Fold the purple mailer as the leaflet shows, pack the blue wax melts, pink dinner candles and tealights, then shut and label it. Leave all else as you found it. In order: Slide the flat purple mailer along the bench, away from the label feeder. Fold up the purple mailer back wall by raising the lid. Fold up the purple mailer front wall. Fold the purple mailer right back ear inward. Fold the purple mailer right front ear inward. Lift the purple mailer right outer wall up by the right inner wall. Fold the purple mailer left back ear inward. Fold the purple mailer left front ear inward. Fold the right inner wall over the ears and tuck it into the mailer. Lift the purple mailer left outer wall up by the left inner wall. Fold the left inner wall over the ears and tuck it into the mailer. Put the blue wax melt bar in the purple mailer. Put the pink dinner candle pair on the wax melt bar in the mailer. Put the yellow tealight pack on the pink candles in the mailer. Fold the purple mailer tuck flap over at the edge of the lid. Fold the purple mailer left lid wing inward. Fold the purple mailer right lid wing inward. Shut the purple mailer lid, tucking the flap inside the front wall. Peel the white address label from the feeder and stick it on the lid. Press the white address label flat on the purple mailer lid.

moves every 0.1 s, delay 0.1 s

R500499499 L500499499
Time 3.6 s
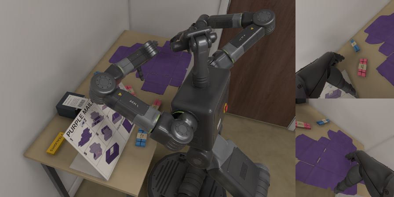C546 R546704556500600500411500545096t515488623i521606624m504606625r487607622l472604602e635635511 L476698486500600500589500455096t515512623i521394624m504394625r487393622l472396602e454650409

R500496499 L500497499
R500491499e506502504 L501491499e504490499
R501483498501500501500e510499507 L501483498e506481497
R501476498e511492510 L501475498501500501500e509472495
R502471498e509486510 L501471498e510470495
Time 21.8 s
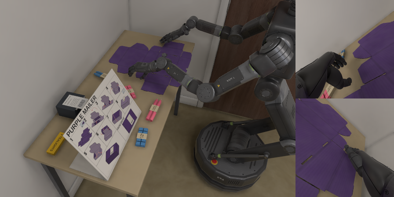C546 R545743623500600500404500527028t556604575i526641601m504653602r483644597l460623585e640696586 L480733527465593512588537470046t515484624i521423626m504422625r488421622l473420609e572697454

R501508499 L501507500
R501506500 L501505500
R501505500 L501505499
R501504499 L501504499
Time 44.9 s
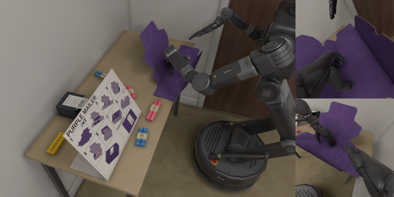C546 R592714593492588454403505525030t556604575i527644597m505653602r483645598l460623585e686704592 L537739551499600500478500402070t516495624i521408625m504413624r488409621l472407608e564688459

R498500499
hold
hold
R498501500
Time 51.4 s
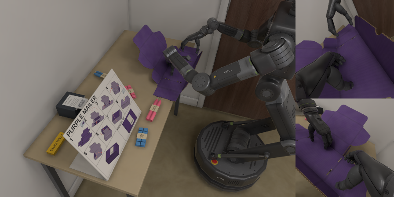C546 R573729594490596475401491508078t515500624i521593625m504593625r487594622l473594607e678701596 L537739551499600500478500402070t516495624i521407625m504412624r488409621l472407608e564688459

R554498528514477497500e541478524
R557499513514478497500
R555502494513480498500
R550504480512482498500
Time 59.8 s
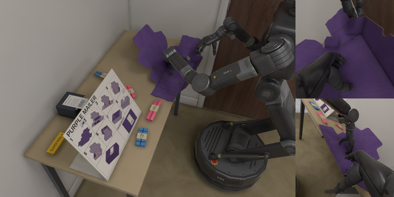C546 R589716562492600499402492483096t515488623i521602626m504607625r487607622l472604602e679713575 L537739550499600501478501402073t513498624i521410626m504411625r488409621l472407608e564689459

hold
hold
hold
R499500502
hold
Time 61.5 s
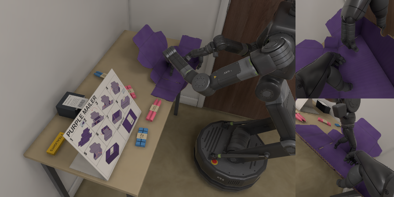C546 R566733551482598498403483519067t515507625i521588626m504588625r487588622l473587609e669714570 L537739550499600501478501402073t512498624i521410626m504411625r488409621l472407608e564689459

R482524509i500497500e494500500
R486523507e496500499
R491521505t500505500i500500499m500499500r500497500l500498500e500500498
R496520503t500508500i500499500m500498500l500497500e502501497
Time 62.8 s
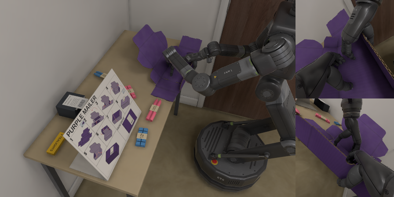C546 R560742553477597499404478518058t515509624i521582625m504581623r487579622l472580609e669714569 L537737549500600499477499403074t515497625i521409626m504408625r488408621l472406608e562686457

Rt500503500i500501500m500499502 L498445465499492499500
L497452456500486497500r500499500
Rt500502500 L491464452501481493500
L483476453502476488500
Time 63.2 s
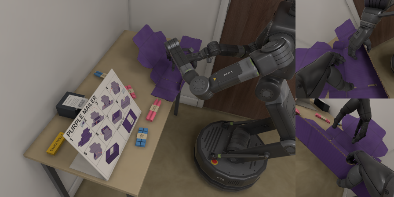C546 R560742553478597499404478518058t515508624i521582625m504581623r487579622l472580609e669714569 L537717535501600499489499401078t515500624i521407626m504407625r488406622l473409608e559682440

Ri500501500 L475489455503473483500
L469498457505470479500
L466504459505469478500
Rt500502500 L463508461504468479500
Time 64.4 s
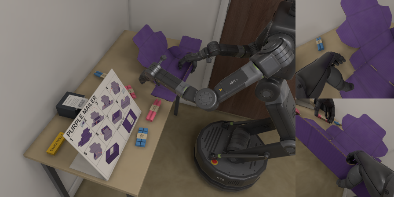C546 R560742553478597500404478518059t515508624i521583625m504581623r487578622l472580609e669714569 L505732514534590526576490436078t515500624i521407626m504407625r487406622l473409608e564687433

L531489510501500502500
L533485502503500504500e512503471
L535488504505500505500
L534491511505501505500
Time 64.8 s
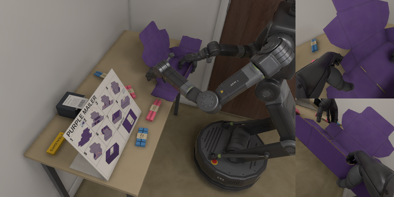C546 R560742553478598500404478518059t515508624i521583625m504581623r487578622l472580609e668714569 L517729518531591528577494436078t515500624i521406625m504407625r487406622l473409608e568688425

L532495520502500504500
L527498529499497504500
L523502536496495507500
L516509539494492513500i502502500
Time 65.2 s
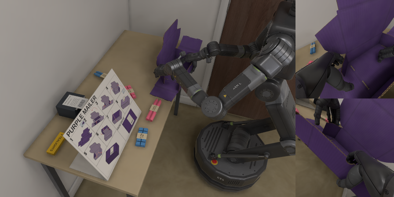C546 R559742554478598500404478519059t516508624i521584625m503582623r487578622l472580609e668714569 L527727524524592531579500439078t515500624i519406625m503407625r487406622l473409608e571693427

Rt499501500 L512516540494491518500i503503500
L504522536495489523500i503501500
L499521526496491520500
L498513515498495512500i501499500
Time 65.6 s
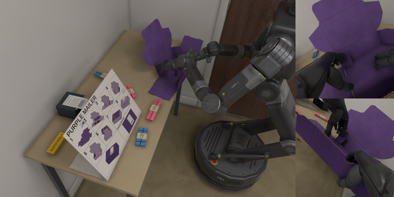C546 R559742554478597500404478519059t516509624i521584625m503583623r487579622l472580609e668714569 L530733537498596526585516449077t515500624i522409625m504407625r487406622l473409608e578702439

L503500496499500502500i501498500
L515489477500504493500
L521483460501506488500i500498500
L518484452502508487500
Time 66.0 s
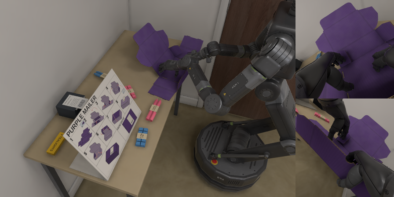C546 R559742554478597500404478519059t515509624i521584625m503583623r487579622l472580609e668714569 L533732534497597526584516449078t515500624i523407625m504407625r488406622l473409608e579701432

L510489459501508491500i499500500
L504495477501505495500
Lt499504499
Lt499505499
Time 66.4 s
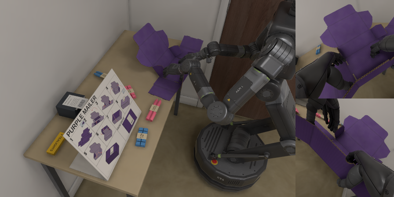C546 R560742554477597500404478519060t515509624i521584625m503583623r487579622l472580609e669714569 L538728522508596528581509443075t515496625i522406625m504407625r487406622l473409608e578696420

Lt499506499
Lt500506499
Lt500506499
L498501497499502500500t501506499
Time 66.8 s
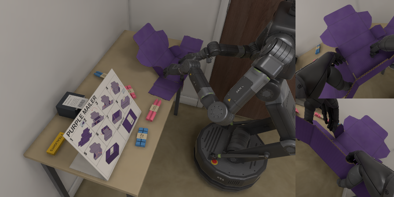C546 R560742554477597500404478519060t515509624i521584625m503583623r487579622l472580609e669714569 L538728522509596528581509443076t514498624i522406625m504407625r487406622l473409608e578696420

L495501479499507499500t501506499
L491501457499513499500t501506499
L492500440496518502500
L497498436493522506500
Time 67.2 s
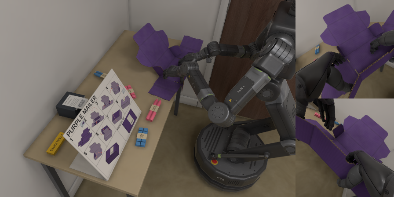C546 R560742554477597500404478519060t515509624i521584625m503583623r487579622l472580609e669714569 L536729511512596525575508434080t515502624i522407625m504407625r488406622l473408608e577687407

L509498440490523508500t500500501
L520499447488523509500t500497501
L536501460488522509500t500496501
L543501477489520508500
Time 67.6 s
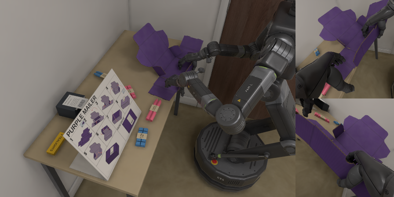C546 R560742554478597500404478519060t515509624i521584625m503583623r487579622l472580609e669714569 L541728489506599510551505414081t515502624i522407625m504407625r488406622l473408608e579669390

L540502504492515506500t500498500
L528503526496509503500
L507503536500503502500
L490503533503499502500e492524523
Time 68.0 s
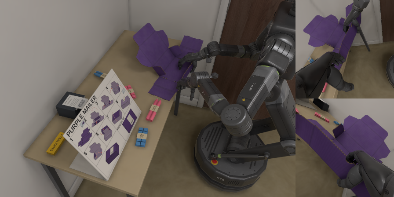C546 R560742554478597500404478519060t515509624i521584625m503583623r487579622l472580609e668714569 L554729490500600501535501406078t515500624i522407625m504407625r488406622l473408608e579674393

R503513499498500495500 L479502528504495502500
L479502528505493501500
L481501530504491501500r501498500
L488501533503490501500
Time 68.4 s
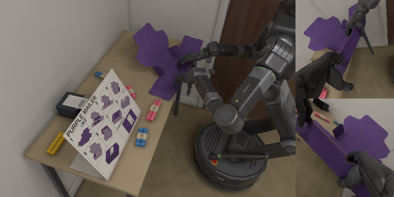C546 R559742554478597500404478519059t515509624i521584625m503583623r487579622l472580609e668714569 L548730500497600506541506409078t515500624i522407625m504408625r487406622l473408608e576681401

L499500536502490501500
L508500535500491501500m500498500
L517500532500492500500i500498500
L524500528499492500500m500500501r500501500
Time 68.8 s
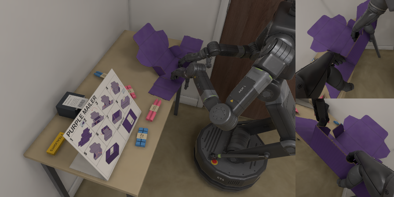C546 R559742554478598500404478519059t515509624i521584625m503583623r487579622l472580609e668714569 L548730513495600507552509415077t515500624i521409626m504406625r488406622l473408608e577692413

L530500522498490499500i500498500m500501500
L531499516497489498500i500498500m500501500
L522499509498491498500
L507499502499497499500
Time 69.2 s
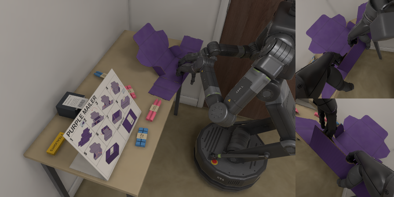C546 R560742554478597500404478519060t515509624i521584625m503583623r487579622l472580609e668714569 L558730520496600505563506422079t515500624i520405625m504407625r488406622l473408608e581700423

L484498491500505501500i501501500
L466495481502511502500i501503500
L456492471502513501500i501503500
L458489468503514499500
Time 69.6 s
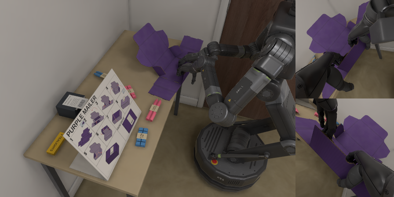C546 R560742554477597501404478519060t515509624i521584625m503583623r487579622l472580609e668714569 L552729516495600506558508419078t515500624i521406625m504407625r488406622l473408608e578693415

L464480481505517495500
L468471497508520491500
L473467512511523485500
L477471519513524481500
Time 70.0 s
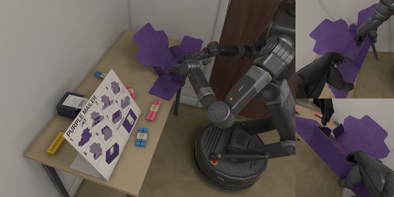C546 R560742554478597501404478519060t515509624i521584625m503583623r487579622l472580609e668714569 L539720510504599513538511408078t515500624i521407625m504407625r488406622l473408608e569680409

L482481521514523478500
L486490520515522477500
L489496517515522476500
L490497516514521477500
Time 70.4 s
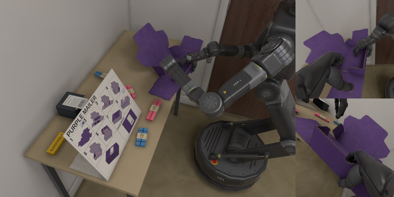C546 R560742554478597501404478519060t515509624i521584625m503583623r487579622l472580609e669714569 L534714517537590524514520403078t515500624i521407625m504407625r488406622l473408608e563682424

L493498512510514485500
hold
hold
hold
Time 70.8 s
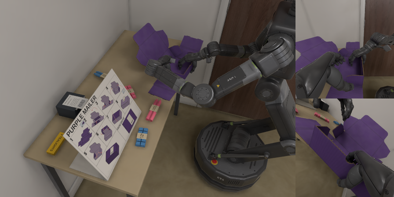C546 R559742554478597500404478519059t515509624i521584625m503583623r487579622l472580609e669714569 L532712521555579527503530405078t515500624i521407625m504407625r488406622l473408608e560683434

hold
hold
L483503496494489505500
L467506491489477511500
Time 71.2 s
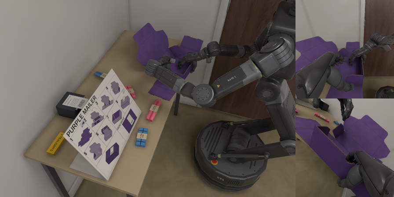C546 R559742554478597500404478519059t515509624i521584625m503583623r487579622l472580609e669714569 L532712521555579527504530405078t515500624i521407625m504407625r488406622l473408608e560682433

L455508486486469516500
L455509487486468517500
L454511490487468517500
L453514495487467517500
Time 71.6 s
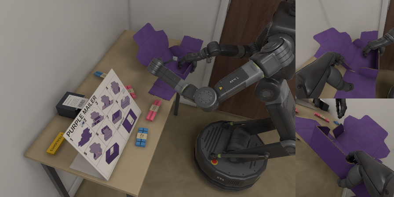C546 R560742554478597501404478519059t515509624i521584625m503583623r487579622l472580609e669714569 L516716516528592527536516408078t515500624i521407625m504407625r488406622l473408608e561678423

L452521504487468517500
L452528513488469517500
L457538518490473516500
L466543518493479513500
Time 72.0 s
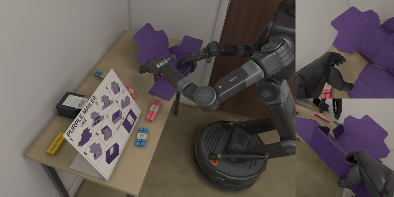C546 R560742554478597501404478519059t515509624i521584625m503583623r487579622l472580609e668714569 L497725517498598517567514427078t515500624i521407625m504407625r488406622l473408608e560680430

L480541512496488508500
L493532505
L504518497499498501500
R503513499498498495500 L513508492
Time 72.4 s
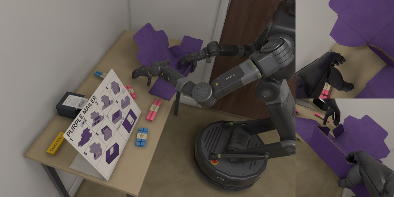C546 R559742554478597500404478519059t515509624i521584625m503583623r487579622l472580609e669714569 L490738520487598512575518436078t515500624i521407625m504407625r488406622l473408608e562685437

R503513500498496495500 L516505487499496500500
R504513501498493495500 L516504484499493500500
R504513502498491495500 L515504483499491500500t500503500
R504513503498490495500 L516504482500491499500t501507500
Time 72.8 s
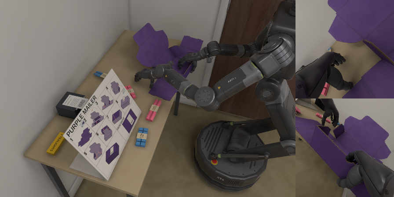C546 R560742554478597500403478514059t516509624i521584625m503582623r487578622l472580609e669713572 L495738516485598510579518441072t515494625i521407625m504407625r488406622l473408608e565688431

R503513503498490495500 L516504482500491499500t501509499
R503513503498491495500 L516502483500492499500t501511499
L513486489500498498500t501512498
L512469494502505496500t501512498
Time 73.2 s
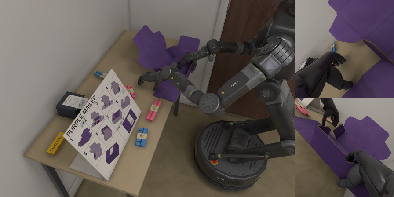C546 R560742555478597497403478503059t516508624i521583625m503582623r487577622l472580609e669711578 L501738509485598509584518450073t514495625i521407625m504407625r488406622l473408608e570690425

L519458496506515493500
R502513501 L530460496510523490500t500499500
L538466497512528488500t500495501
L538470501513530487500
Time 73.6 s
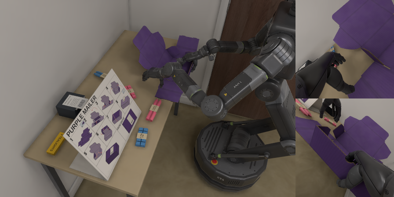C546 R560742555478597497403478502059t515508624i521583625m503582623r488577622l472580609e669711578 L510724508496598520574516435082t515504623i522407625m504407625r488406622l473407608e567681412

L535477507513530487500
L532482513514530487500
L529489518514529486500
L527492523514530486500
